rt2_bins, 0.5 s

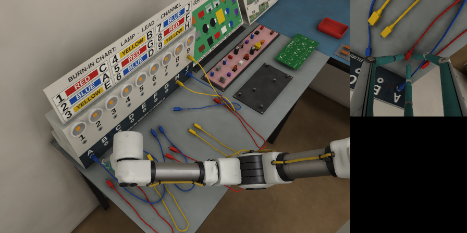R 659 29 29, 31 -2 -95, 6 100 0, 25, tips 0 -19 200, 16 9 199, -17 10 200. Base. Camera 265 264 957, 32 -48 -82, -82 -57 1

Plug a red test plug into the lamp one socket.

0 128 128 119 128 128 129 218 128 128 128 128 128 128 128 128 128 128 128 128
